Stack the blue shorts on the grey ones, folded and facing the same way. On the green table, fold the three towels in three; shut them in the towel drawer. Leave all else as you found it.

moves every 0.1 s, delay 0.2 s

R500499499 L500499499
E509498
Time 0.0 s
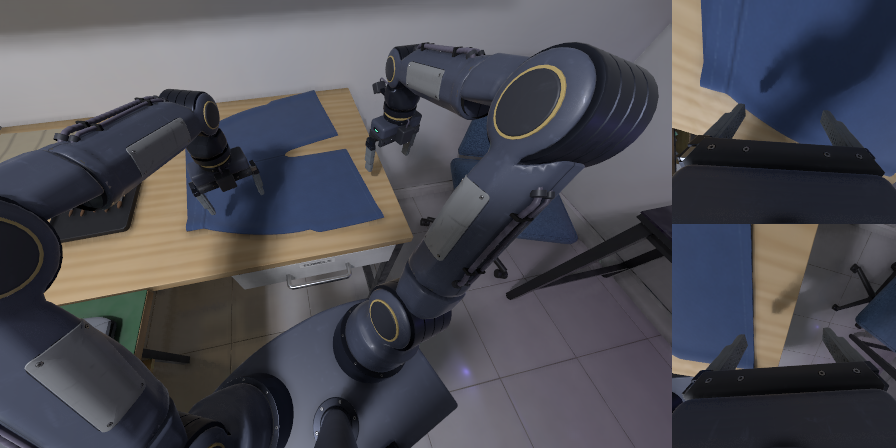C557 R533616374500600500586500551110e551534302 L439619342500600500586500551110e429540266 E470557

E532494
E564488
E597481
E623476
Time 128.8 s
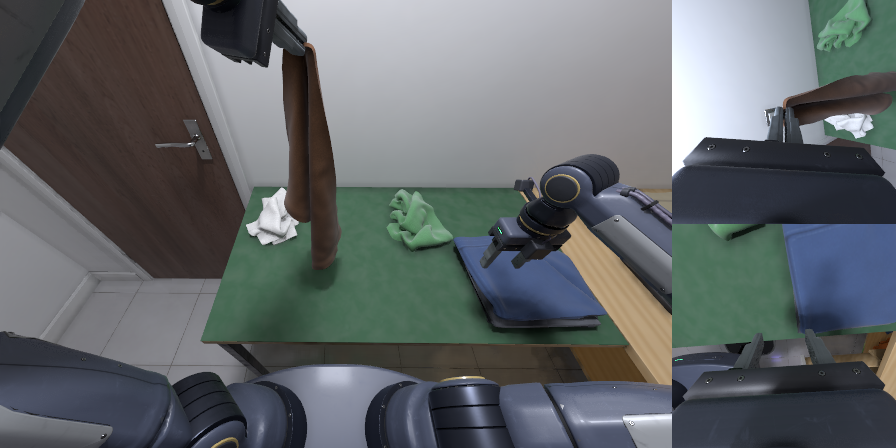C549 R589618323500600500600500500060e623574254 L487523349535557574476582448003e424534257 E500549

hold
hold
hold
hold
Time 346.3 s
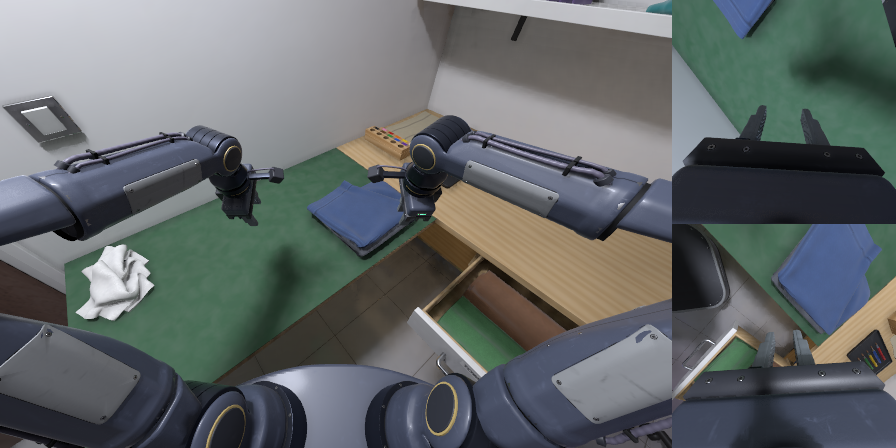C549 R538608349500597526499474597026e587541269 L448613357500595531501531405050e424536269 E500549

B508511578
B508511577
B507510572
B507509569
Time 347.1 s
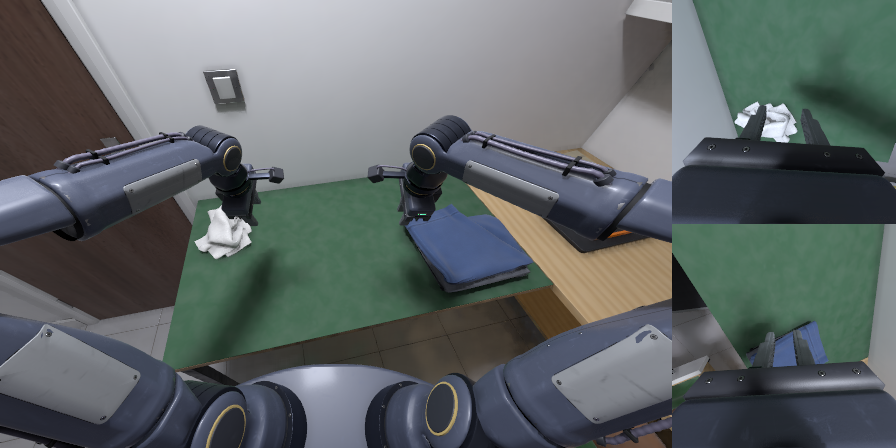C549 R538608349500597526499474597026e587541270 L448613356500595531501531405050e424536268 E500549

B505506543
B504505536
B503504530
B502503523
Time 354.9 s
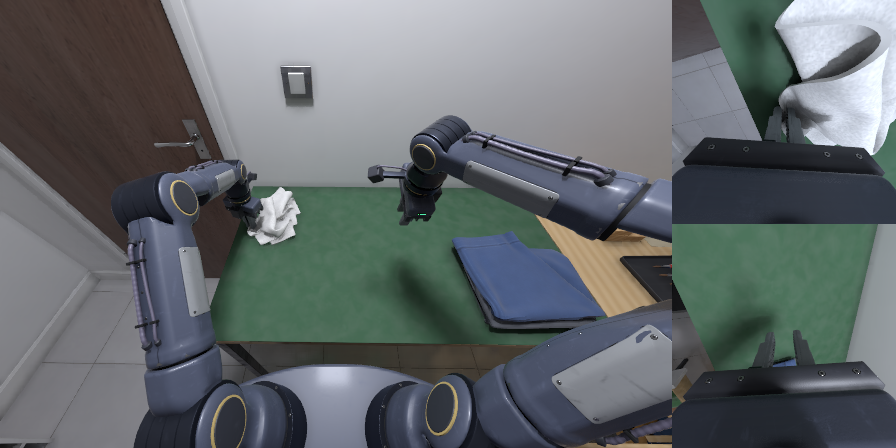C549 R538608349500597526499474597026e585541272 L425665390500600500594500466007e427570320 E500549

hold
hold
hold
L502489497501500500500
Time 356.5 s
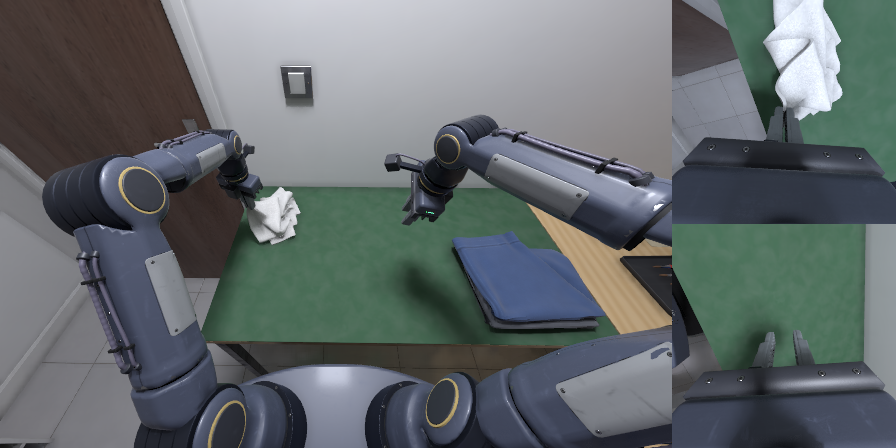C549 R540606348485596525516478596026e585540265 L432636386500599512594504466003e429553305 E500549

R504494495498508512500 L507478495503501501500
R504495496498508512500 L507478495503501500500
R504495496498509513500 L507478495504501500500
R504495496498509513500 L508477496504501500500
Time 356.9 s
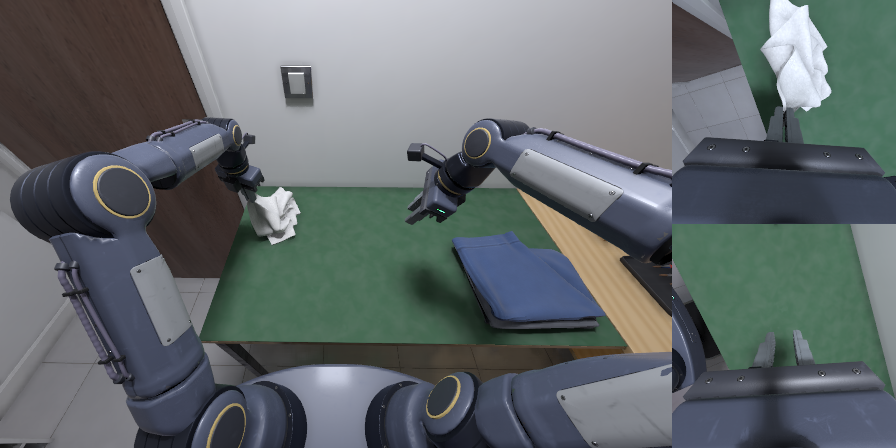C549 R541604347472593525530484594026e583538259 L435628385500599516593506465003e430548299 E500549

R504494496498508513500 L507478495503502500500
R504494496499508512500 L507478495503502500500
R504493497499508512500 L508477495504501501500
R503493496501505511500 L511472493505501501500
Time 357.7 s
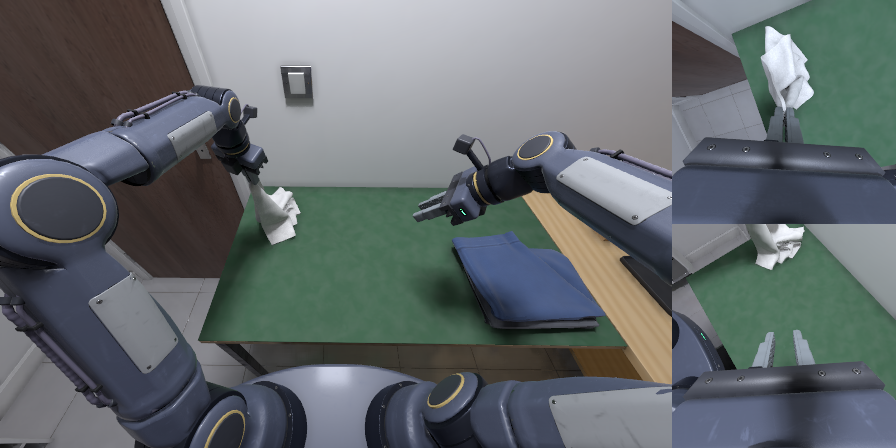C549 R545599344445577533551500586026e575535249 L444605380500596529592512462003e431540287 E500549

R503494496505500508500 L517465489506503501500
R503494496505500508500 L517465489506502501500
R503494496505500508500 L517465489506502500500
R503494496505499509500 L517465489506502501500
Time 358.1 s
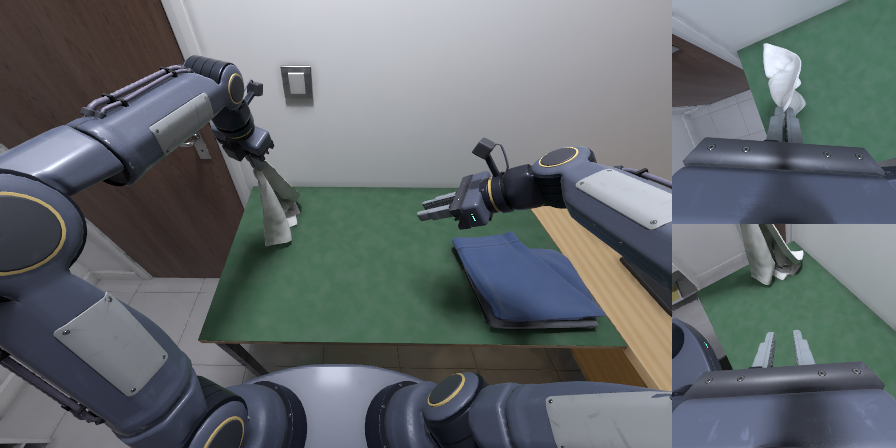C549 R546596343436567538551500586026e572534247 L452590376500593538590517460003e431537279 E500549

R502494496505500509500 L517464489507502501500
R503494496505500508500 L517464489507503501500
R502493496505500508500 L517464489506503501500
R501495496505500508500 L518466488506502501500
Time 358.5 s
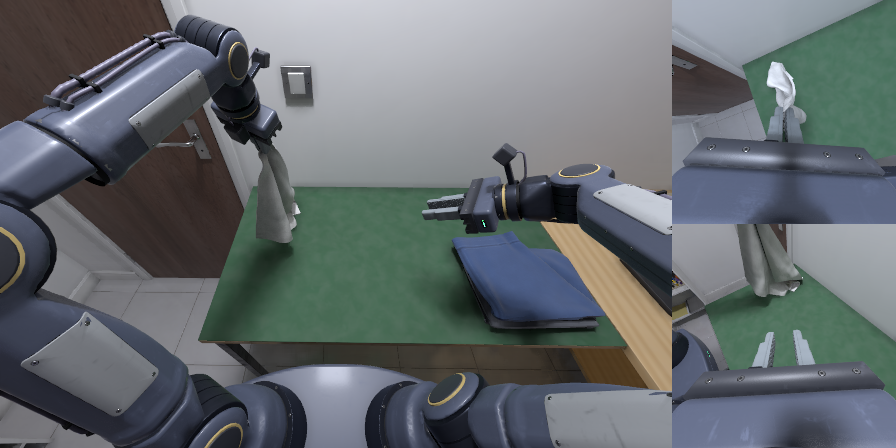C549 R547594342429556542551500586026e571533246 L459575371500589546589521459003e431535273 E500549

R500496497504500507500 L521465486507502502500
R500497497504500506500 L521465485507502502500
R500496497504500507500 L521464485507502502500
R500497497504500507500 L520465485507502502500
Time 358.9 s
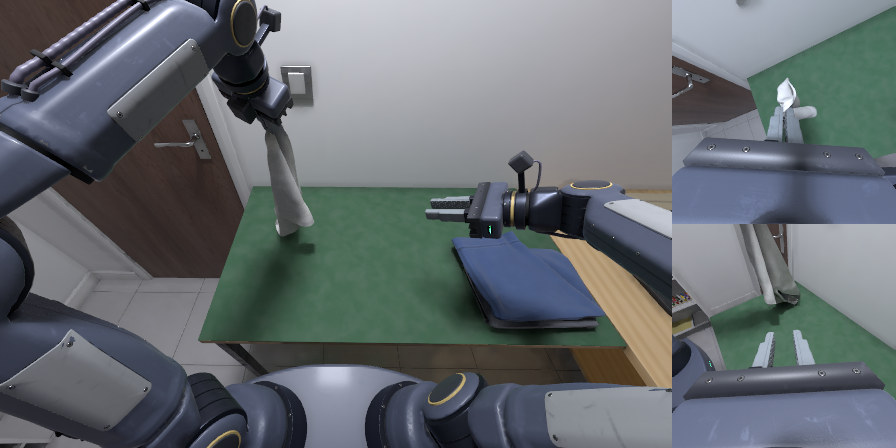C549 R548592341423545546551500586026e571533246 L468560366500584555587527458003e431534269 E500549

R499497497504500507500 L520465485508502502500
R499497497504500507500 L521465485508502502500
R500496497504500506500 L520465485507502501500
R500496497504499506500 L520465486507502501500
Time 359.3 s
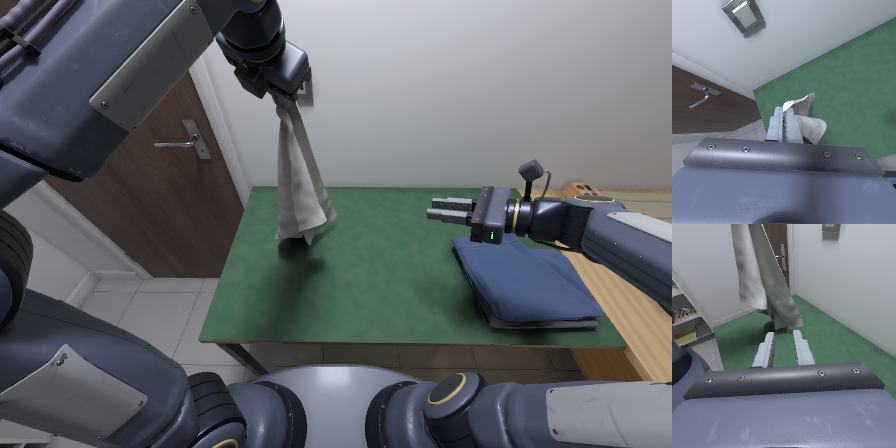C549 R548591340419534548551500586026e572534247 L477545360500577563585534459003e433533267 E500549

R500496497504500507500 L520465485507503502500
R500496496504500507500 L521464485507503502500
R499497496504500506500 L519467486507502502500
R499498498 L512479491505501501500
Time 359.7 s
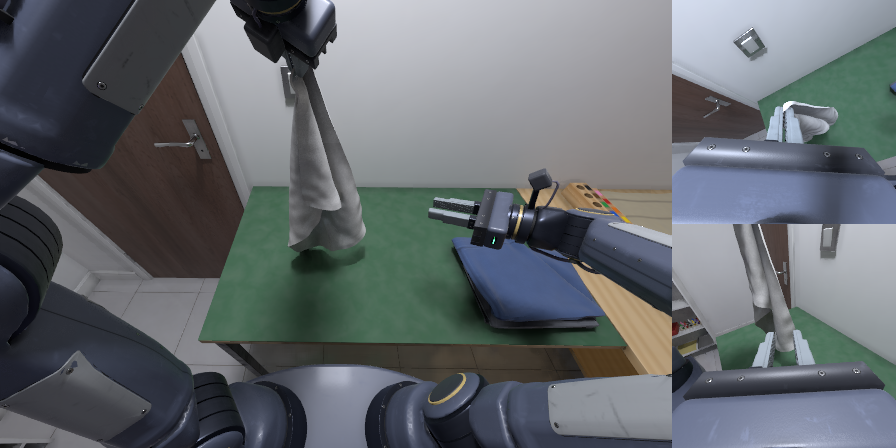C549 R548590339416524549551500586026e573534248 L485532355501572570583539460003e438533268 E500549

L504493496
R499499499500500500500
hold
hold
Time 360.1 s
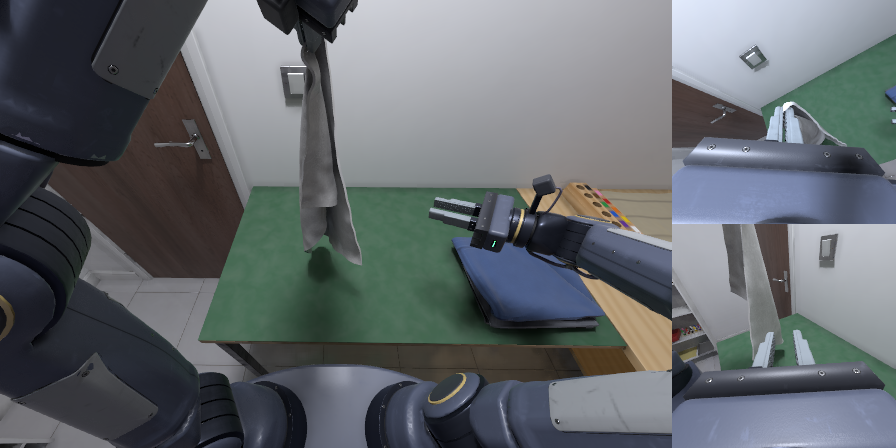C549 R548589339415518550551500586026e574534249 L490523352501567574582542461003e443532269 E500549

hold
R498499499
L498499499501500501500
hold
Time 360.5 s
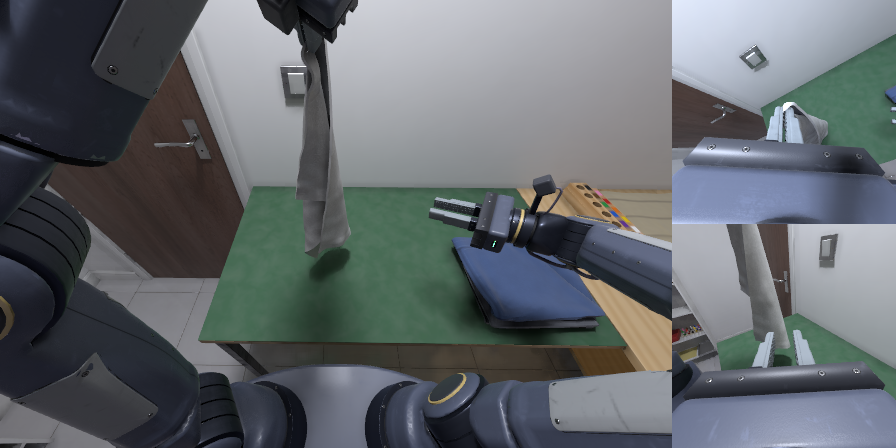C549 R548589339415518550551500586026e574534249 L490523352501567574582542461003e443532269 E500549

hold
hold
hold
hold
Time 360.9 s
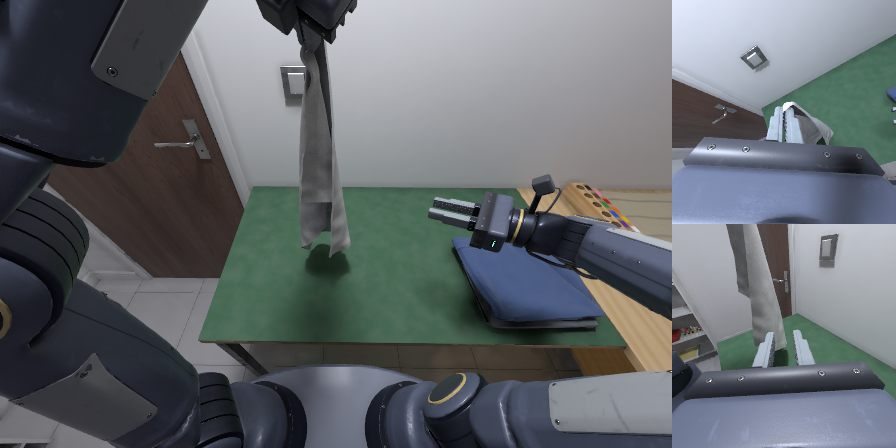C549 R547589339415518550551500586026e574534249 L490523352501567574581543461003e443532269 E500549

hold
hold
hold
hold
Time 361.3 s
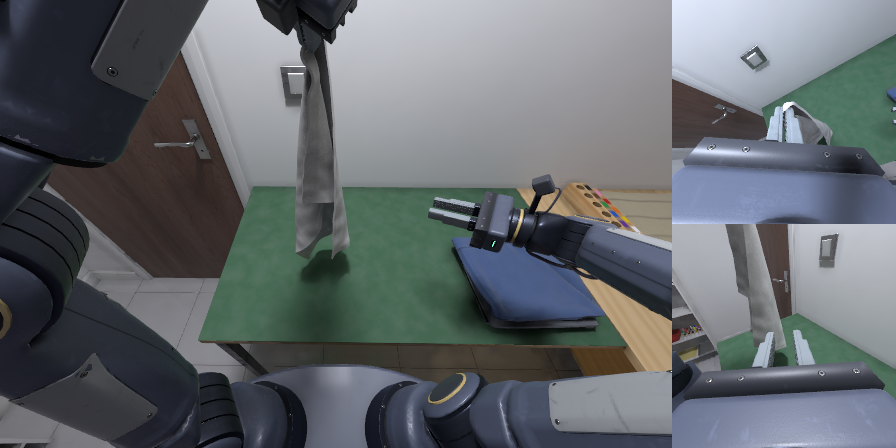C549 R547589339415518550551500586026e574534249 L490523352501567574581543461003e443532269 E500549

hold
hold
hold
hold
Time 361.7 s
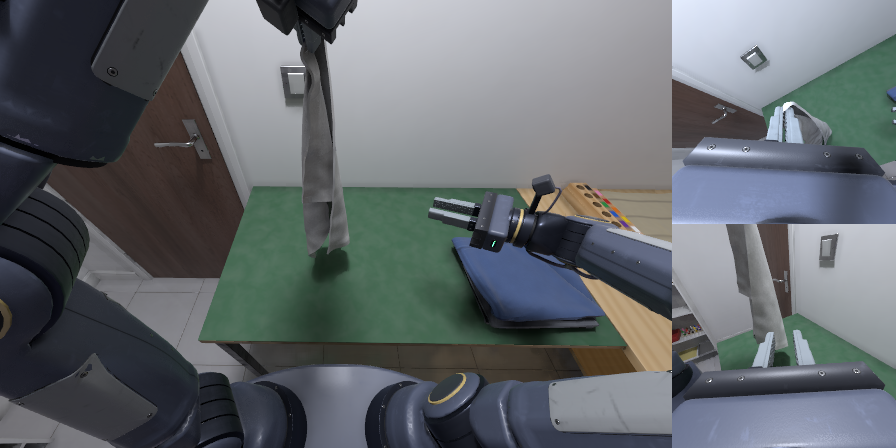C549 R547589339415518550551500586026e574534249 L490523352501567574581543461003e443532269 E500549

hold
hold
hold
hold
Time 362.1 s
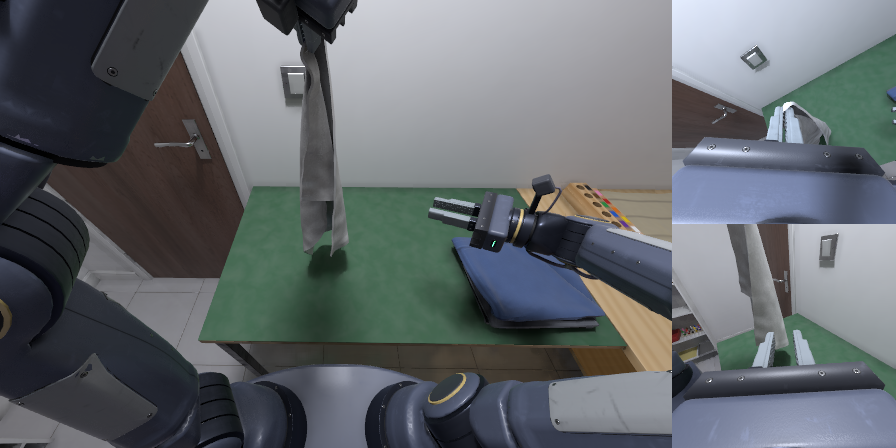C549 R547589339415518550551500586026e574534249 L490523352501567574581543461003e443532269 E500549

hold
hold
hold
hold
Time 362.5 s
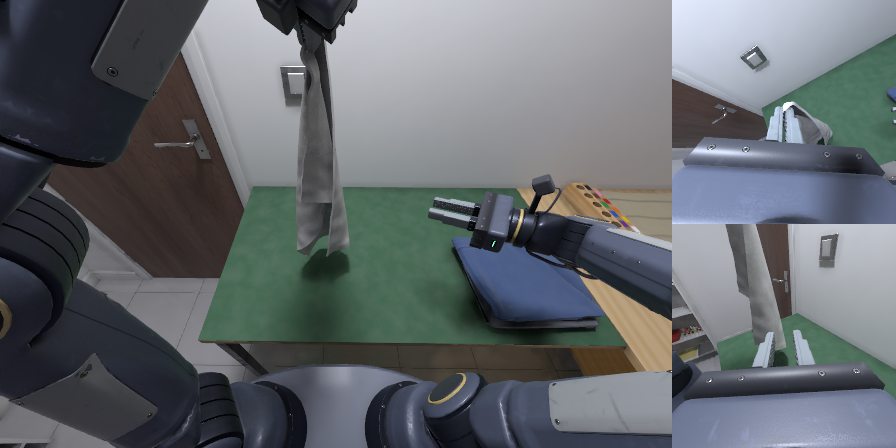C549 R547589339415518550551500586026e574534249 L490523352501567574581543461003e443532269 E500549

hold
hold
hold
hold
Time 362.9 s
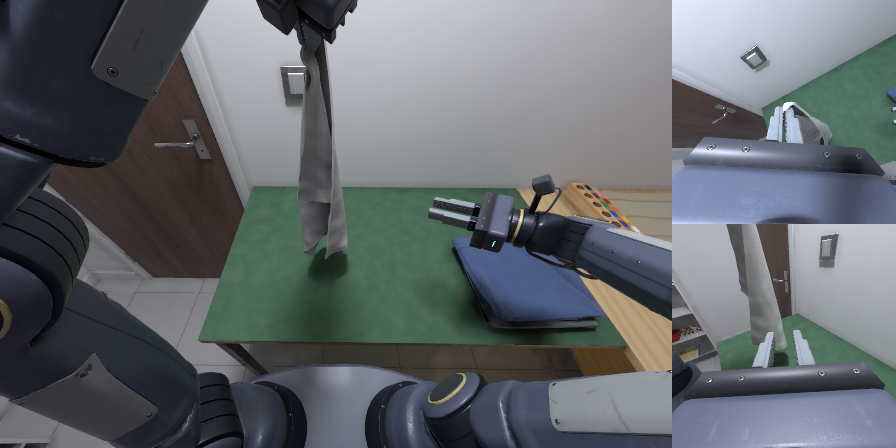C549 R547589339415518550551500586026e574534249 L490523352501567574581543461003e443532269 E500549

hold
hold
hold
hold
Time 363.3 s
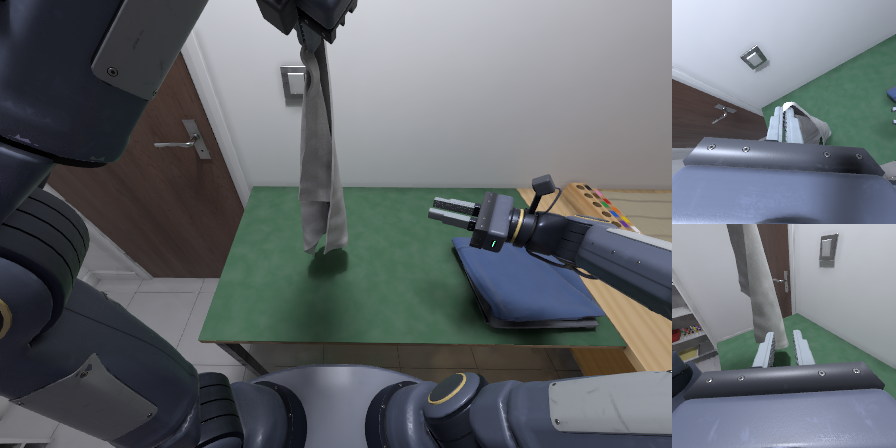C549 R547589339415518550551500586026e574534249 L490523352501567574581543461003e443532269 E500549

hold
hold
hold
hold
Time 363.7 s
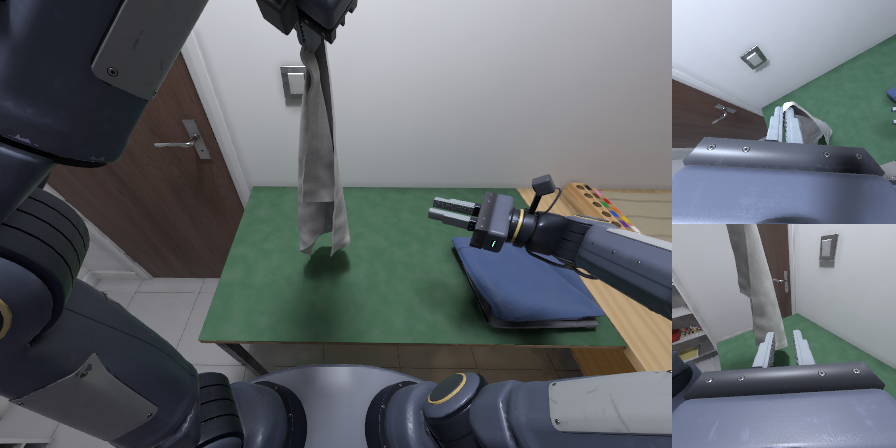C549 R547589339415518550551500586026e574534249 L490523352501567574581543461003e443532269 E500549

hold
hold
hold
hold
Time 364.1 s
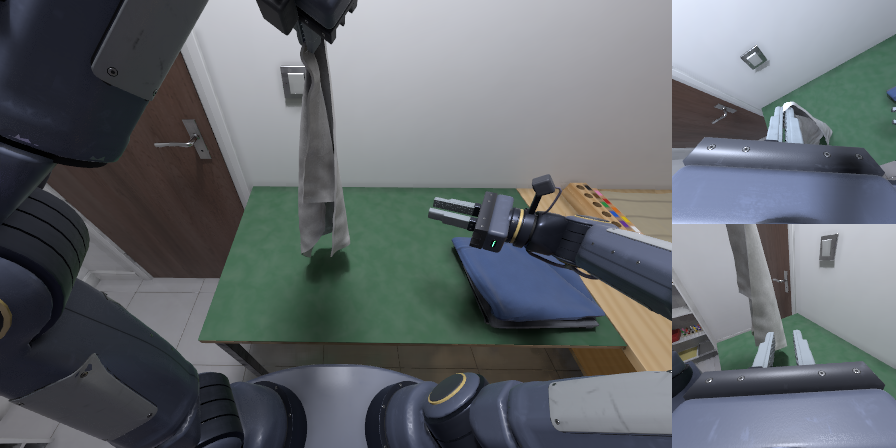C549 R547589339415518550551500586026e574534249 L490523352501567574581543461003e443532269 E500549

hold
hold
hold
hold
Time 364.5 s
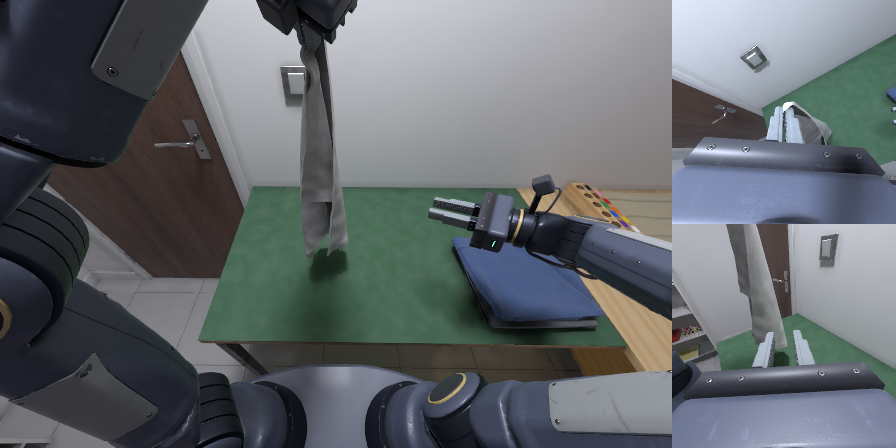C549 R547589339415518550551500586026e574534249 L490523352501567574581543461003e443532269 E500549

hold
hold
hold
hold
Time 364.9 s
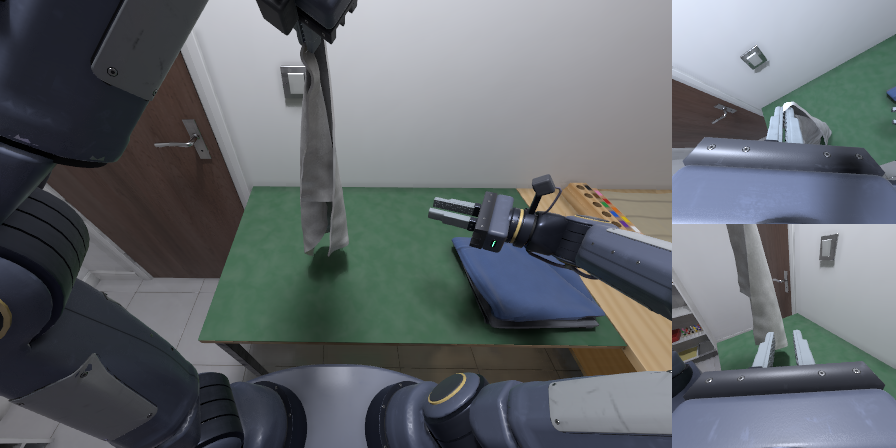C549 R547589339415518550551500586026e574534249 L490523352501567574581543461003e443532269 E500549

hold
hold
hold
hold
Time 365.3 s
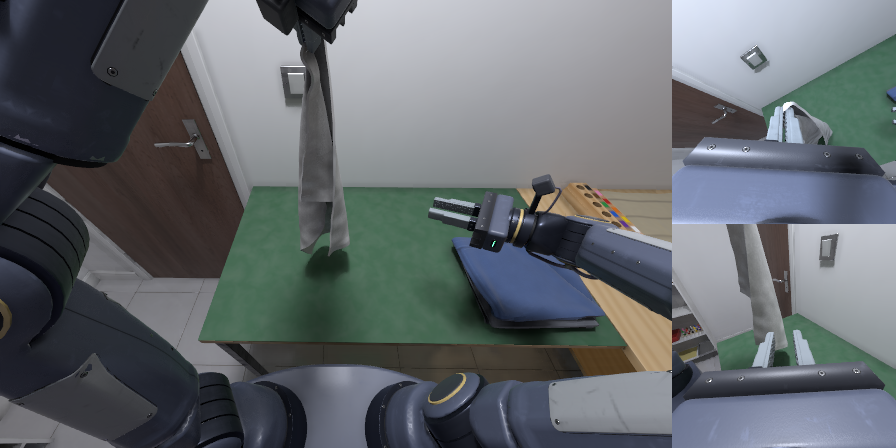C549 R547589339415518550551500586026e574534249 L490523352501567574581543461003e443532269 E500549

hold
hold
hold
hold
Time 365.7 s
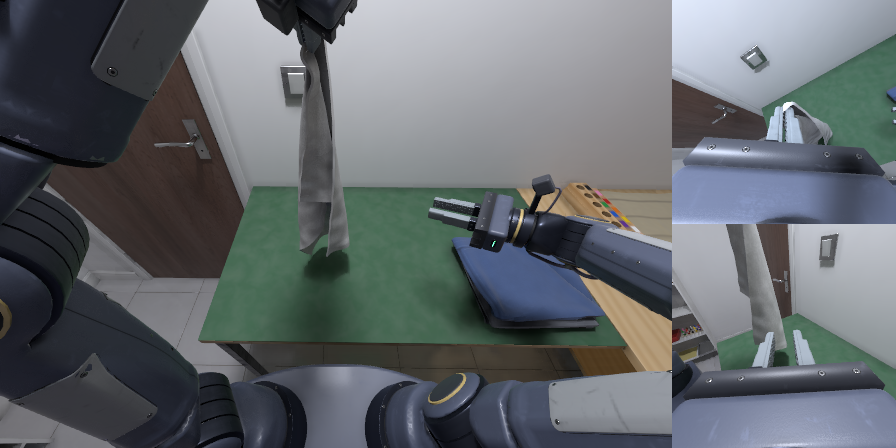C549 R547589339415518550551500586026e574534249 L490523352501567574581543461003e443532269 E500549

hold
hold
hold
hold
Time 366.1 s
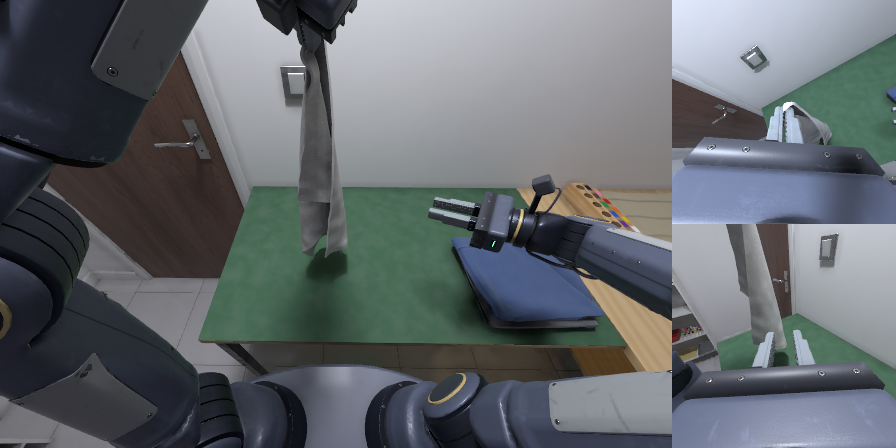C549 R547589339415518550551500586026e574534249 L490523352501567574581543461003e443532269 E500549

hold
hold
hold
hold
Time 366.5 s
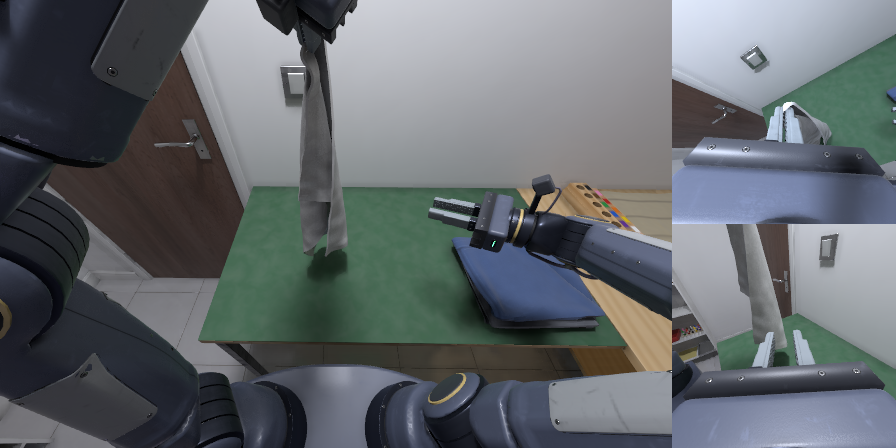C549 R547589339415518550551500586026e574534249 L490523352501567574581543461003e443532269 E500549

hold
hold
hold
hold
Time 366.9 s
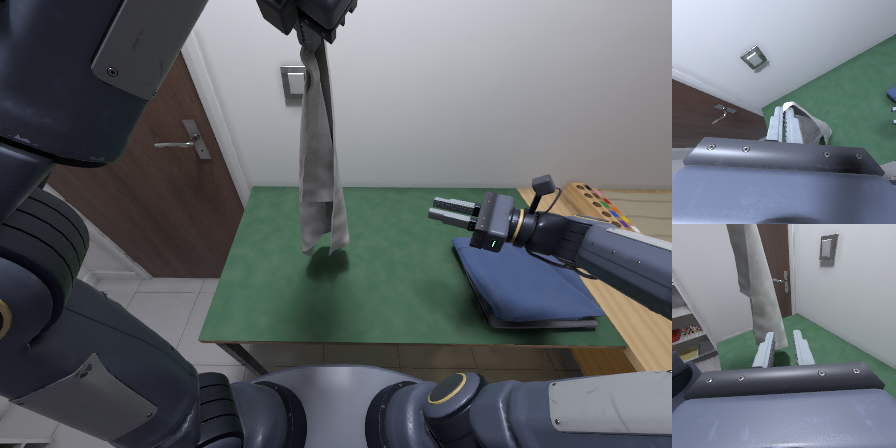C549 R547589339415518550551500586026e574534249 L490523352501567574581543461003e443532269 E500549

hold
R497499497 L499499498500496495500
R496498495501501501500 L499499498500491490500
R495498495 L498499498500489489500
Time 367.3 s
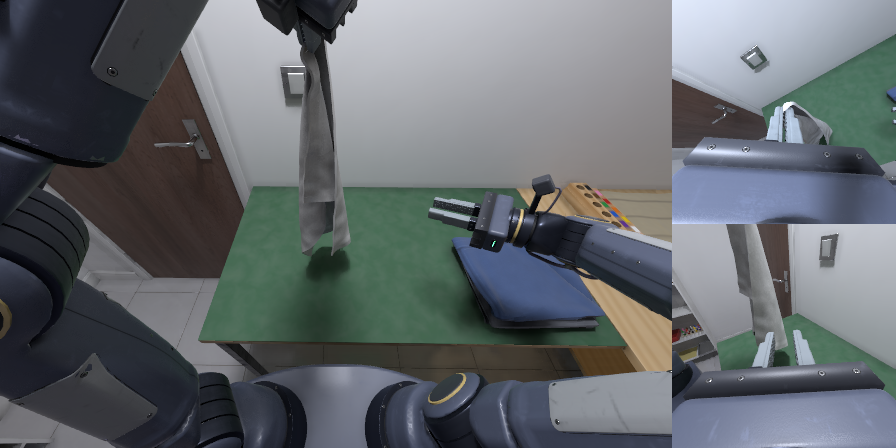C549 R547589339415518550551500586026e574534249 L490523352501567574582542461003e443532269 E500549

R496498495500501500500 L498500499500490489500
R495498495500501500500 L498500499500490488500
R495498495500502500500 L498499499500489488500
R495498495 L499499498500489488500
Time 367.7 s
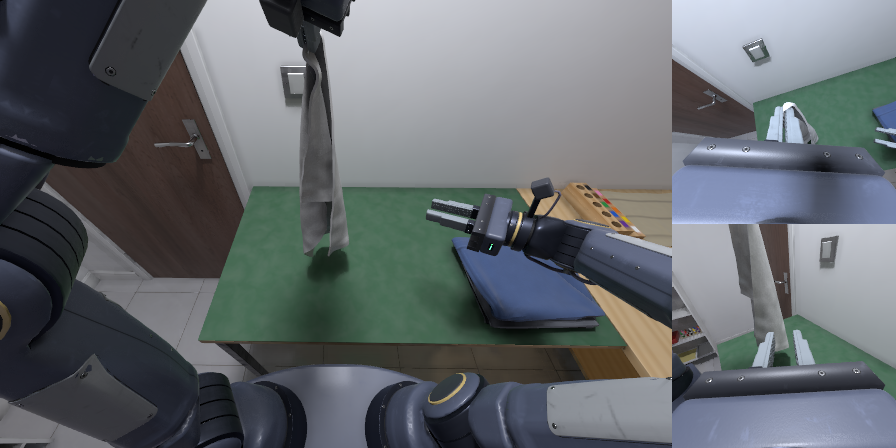C549 R546588337416517551552500585026e572534248 L490523352501567574593527474003e443532268 E500549

R496498495501501501500 L499499499500489488500
R496498495501501501500 L498499499500490488500
R496498496 L499499499500490489500
R495498495500501500500 L498499498500489488500
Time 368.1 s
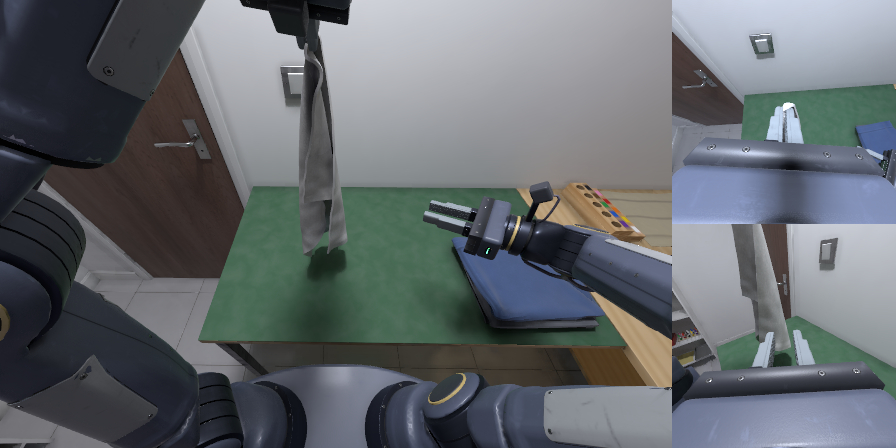C549 R544588335417515553554500584026e569533245 L489523352501567574599510490003e443532268 E500549

R495498495500502500500 L499499498500489488500
R495498495e489498497 L499499498500490488500
R495498495501501501500 L499499499500490488500
R496498496501501501500 L498499499500490489500
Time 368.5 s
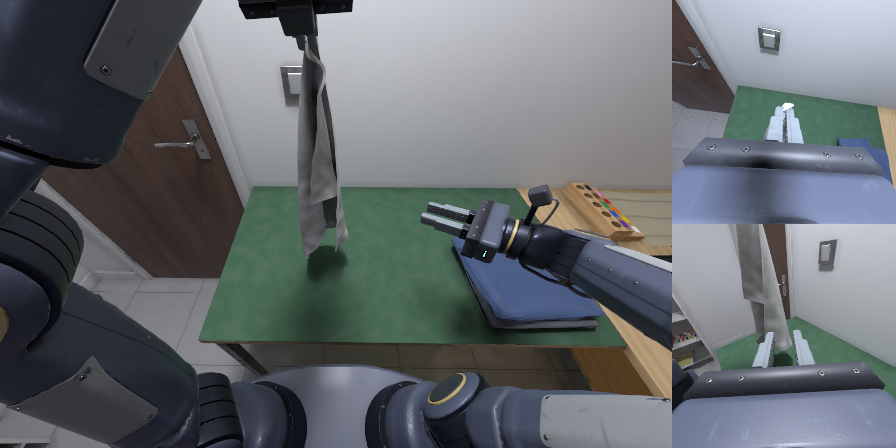C549 R542587334418515555556500583026e566533243 L489523352501567574600493506003e443532268 E500549

R496498495 L499499499500489489500
R496498495500501500500 L499499498500489488500
R496498495500502500500 L498500499500489488500
R495498495 L498500499500490488500
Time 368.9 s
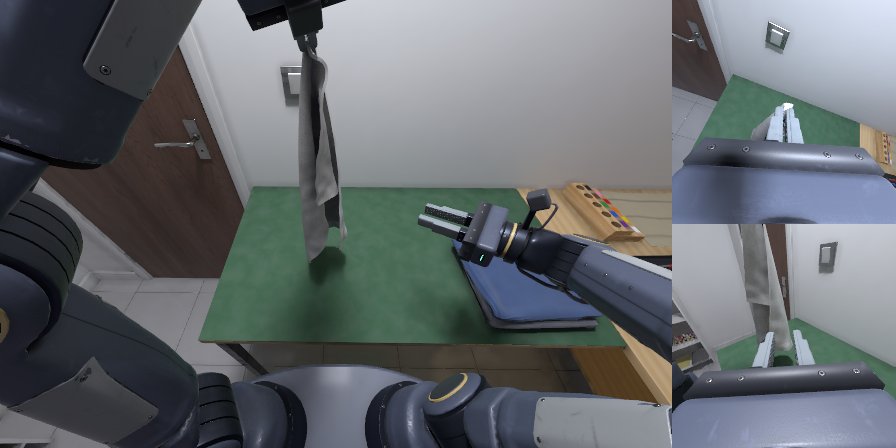C549 R541587332418514556557500582026e563532242 L489523352500567574596478519003e443532267 E500549

R494498495501501501500 L499499499500490488500
R494498495501501501500 L499499498500489488500
R494498495500502500500 L499499499500489488500
R494498495500502500500 L499499499500489487500
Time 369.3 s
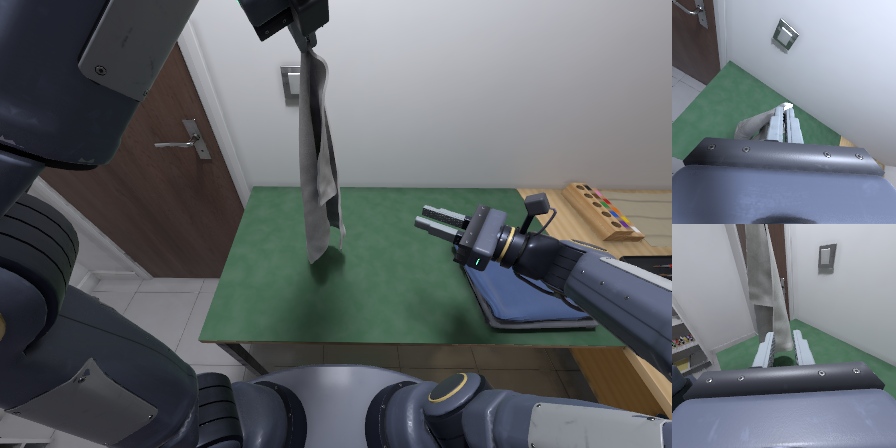C549 R539586331420513558559500581026e559532240 L489523352501567574585460535003e443532267 E500549

R494498495 L498499499500489487500
R495498496501501501500 L499499498500489488500
R495498496 L499499498500489488500
R494498495500501500500 L499499499500489488500
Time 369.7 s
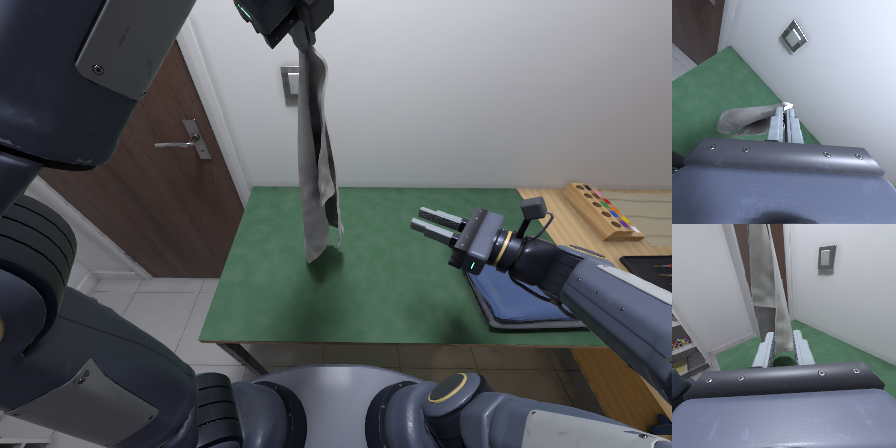C549 R536586329421513560560500580026e555532237 L488523352501567574569446548003e443532267 E500549

R494498495500501500500 L498499499500489487500
R494499495 L499499499500489488500
R495498495501502501500 L499500499500489488500
R495498496 L499500499500488488500
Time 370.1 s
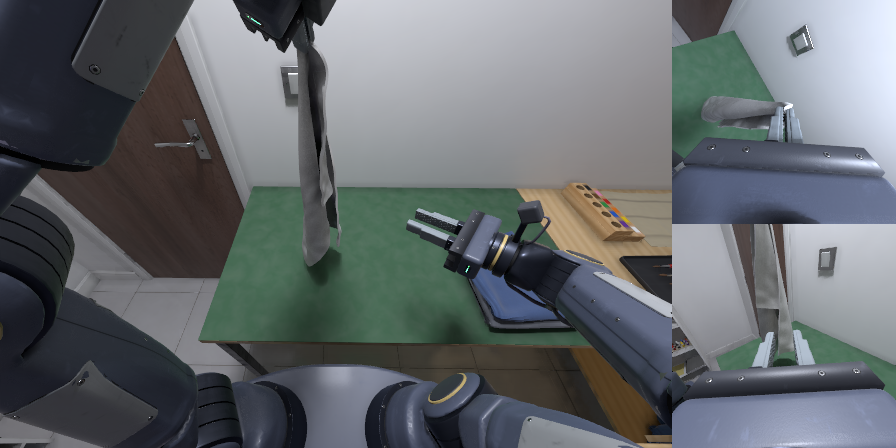C549 R534585327422512561562500579026e552533234 L488523352501567574550435558003e443532266 E500549

R494498496500501500500 L499499499501489488500
R494498495500501500500 L499499499501489487500
R494498495 L499499499500489487500
R494498495501501500500 L499499499500489487500
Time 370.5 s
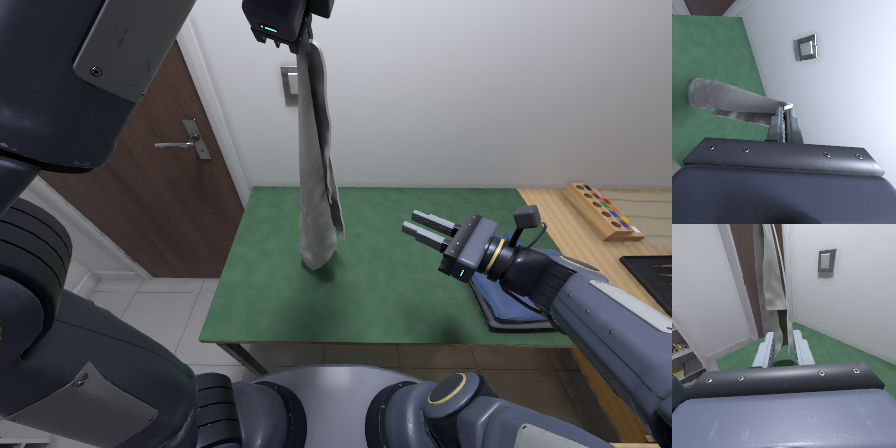C549 R532585326423511563563500577026e549533232 L488523352500567574530429564003e443532266 E500549

R495499496501502501500 L499499499500490489500
R497499497 L499499498500494493500
R499499498500500500500
hold
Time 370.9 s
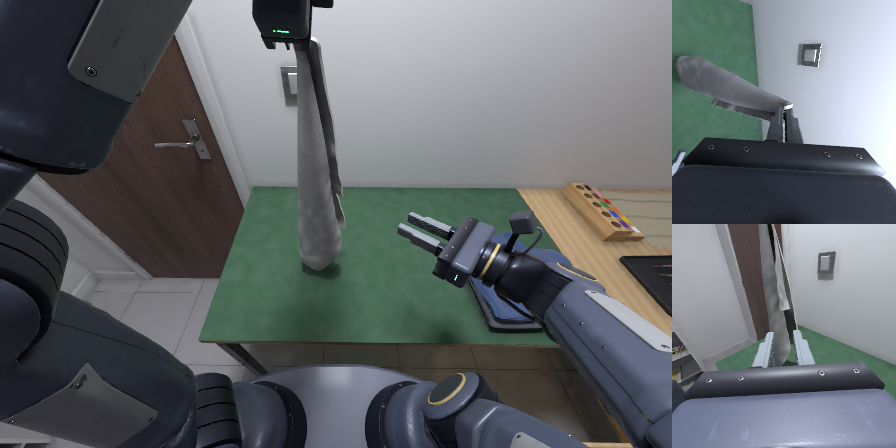C549 R530584324424510565565500576026e545534228 L487523352501567575507426566003e443532265 E500549

L500500499500499500500
hold
hold
hold
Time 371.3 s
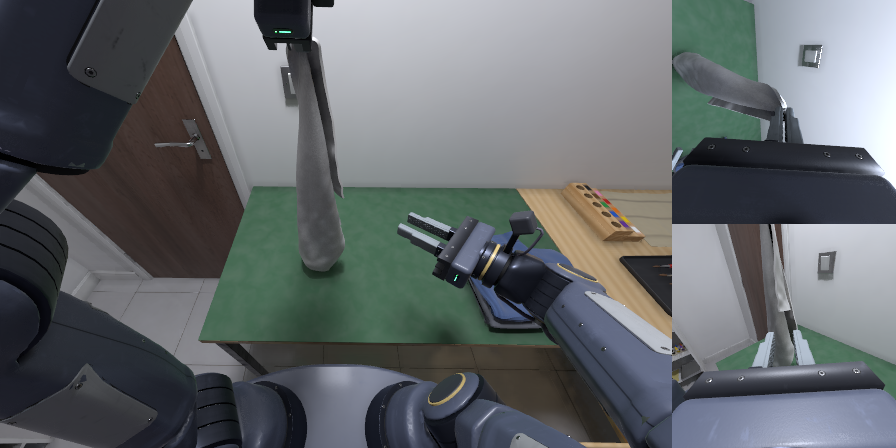C549 R530584324424510565565500576026e545534228 L488523352500567575504426567003e443532265 E500549

hold
hold
hold
hold
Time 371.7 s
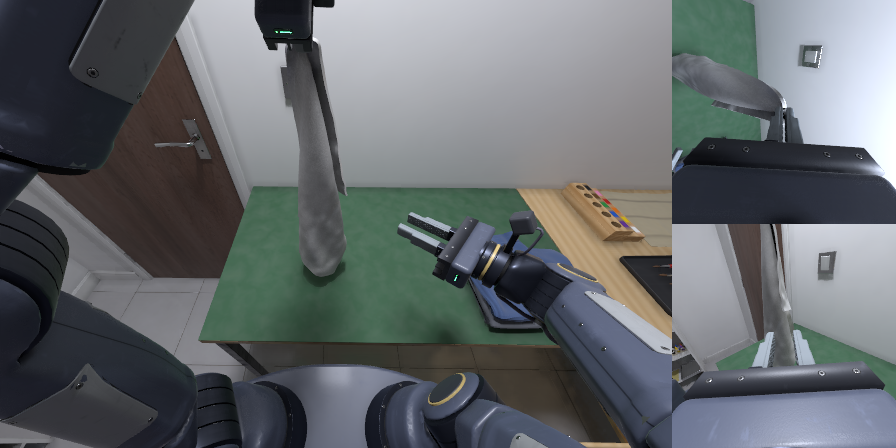C549 R530584324424510565565500576026e545534228 L488523352500567575504426567003e443532265 E500549

hold
hold
hold
hold
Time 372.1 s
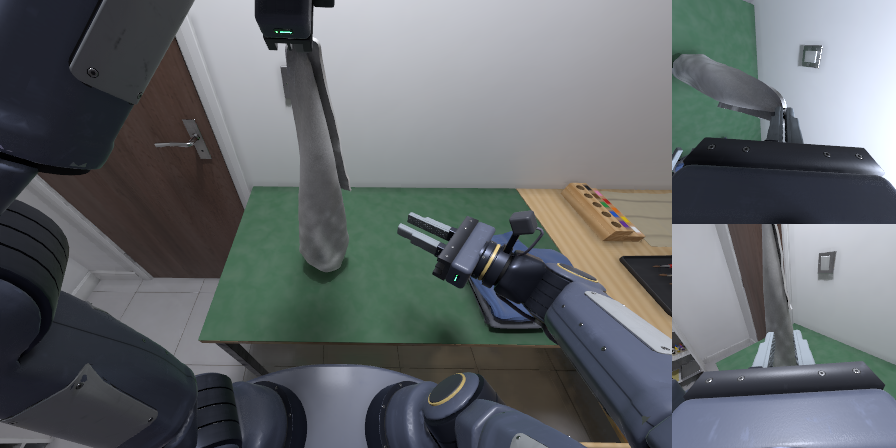C549 R530584324424510565565500576026e545534228 L488523352500567575504426567003e443532265 E500549

hold
hold
hold
hold
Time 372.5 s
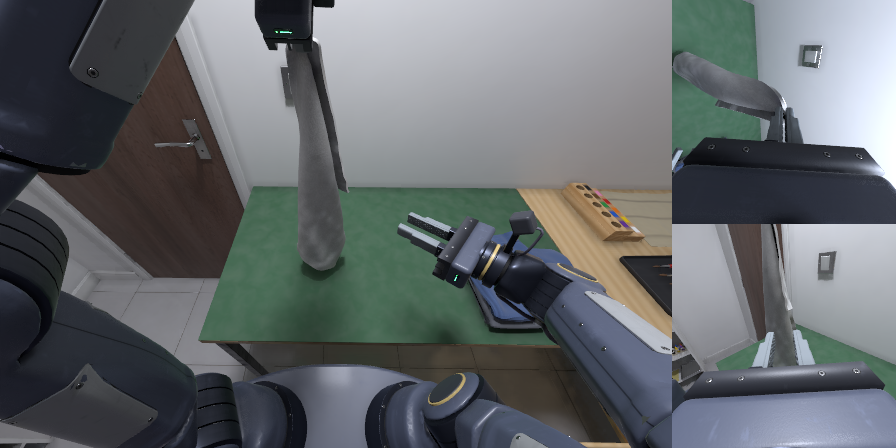C549 R530584324424510565565500576026e545534228 L488523352500567575504426567003e443532265 E500549

hold
hold
hold
hold
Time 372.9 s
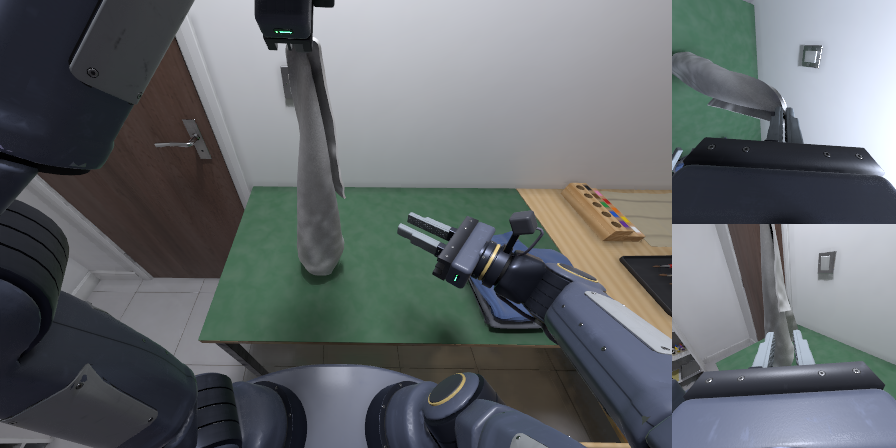C549 R530584324424510565565500576026e545534228 L488523352500567575504426567003e443532265 E500549

hold
hold
hold
hold
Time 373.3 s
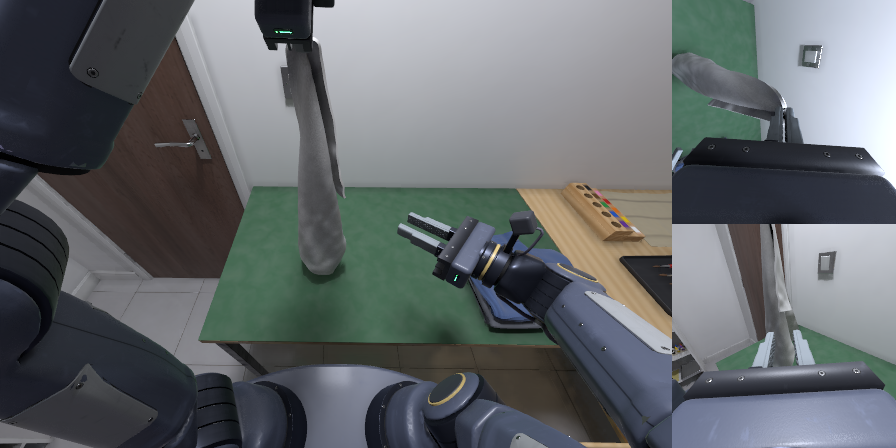C549 R530584324424510565565500576026e545534228 L488523352500567575504426567003e443532265 E500549

hold
hold
hold
hold
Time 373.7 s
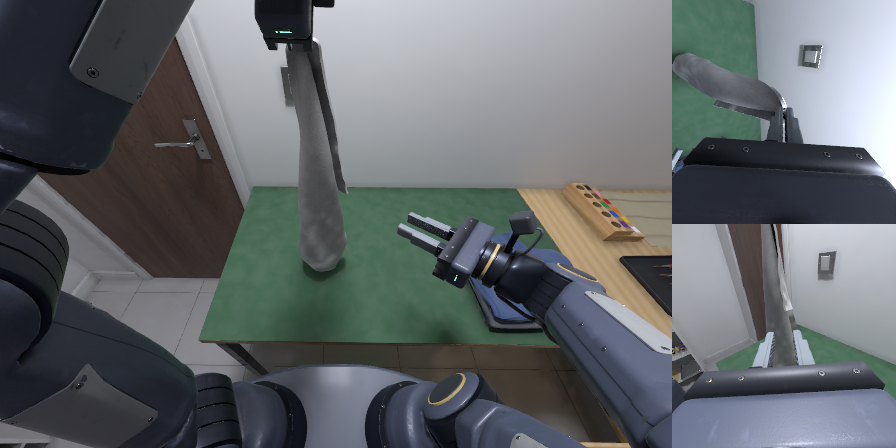C549 R530584324424510565565500576026e545534228 L488523352500567575504426567003e443532265 E500549

hold
hold
hold
hold
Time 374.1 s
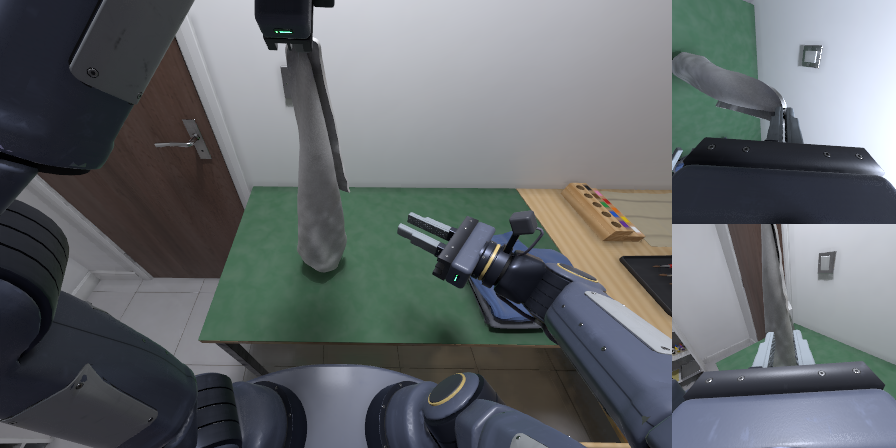C549 R530584324424510565565500576026e545534228 L488523352500567575504426567003e443532265 E500549

hold
hold
hold
hold
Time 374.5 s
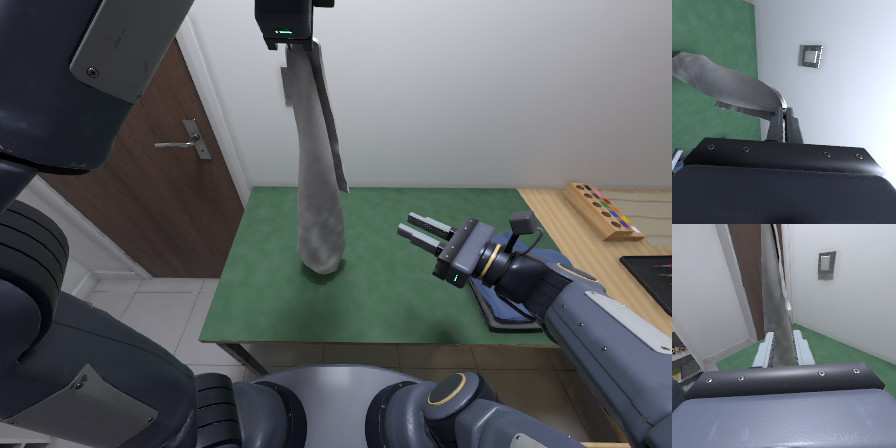C549 R530584324424510565565500576026e545534228 L488523352500567575504426567003e443532265 E500549

hold
hold
hold
hold
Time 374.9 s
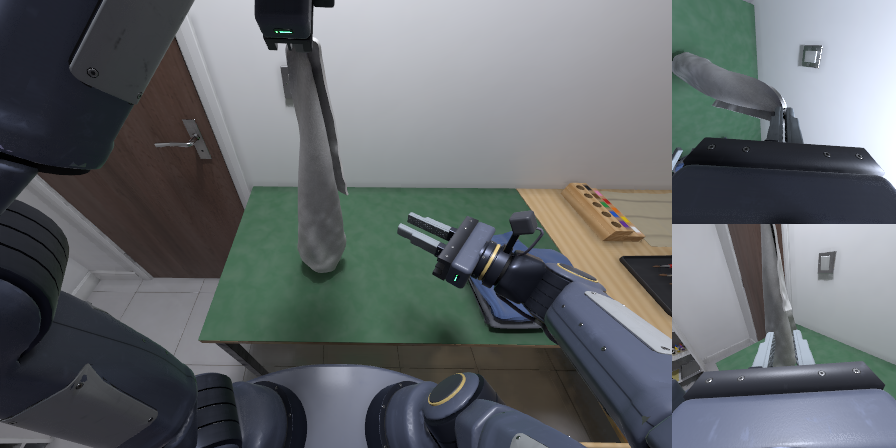C549 R530584324424510565565500576026e545534228 L488523352500567575504426567003e443532265 E500549

hold
hold
hold
hold
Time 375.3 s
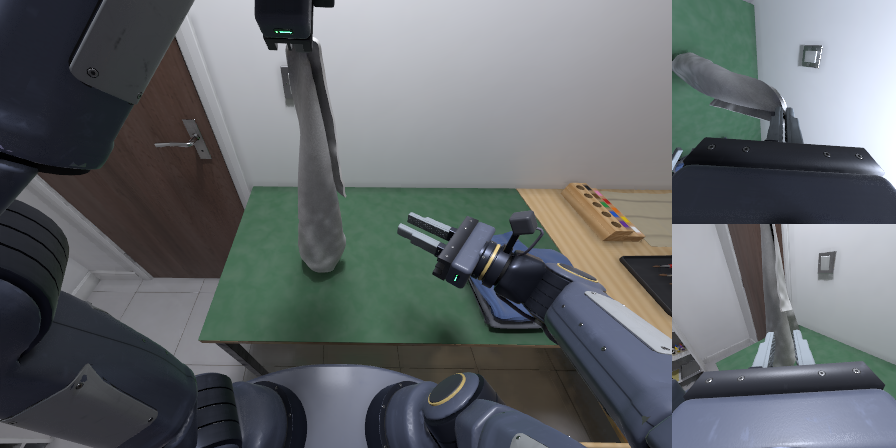C549 R530584324424510565565500576026e545534228 L488523352500567575504426567003e443532265 E500549

hold
hold
hold
hold
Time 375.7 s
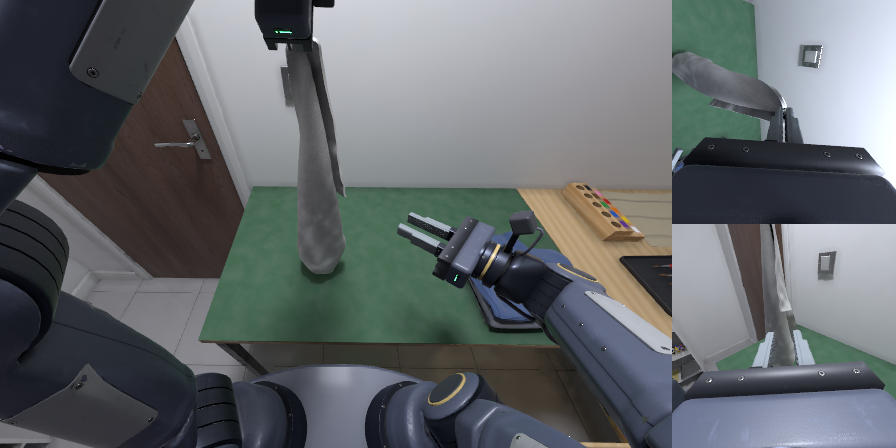C549 R530584324424510565565500576026e545534228 L488523352500567575504426567003e443532265 E500549

hold
hold
hold
hold
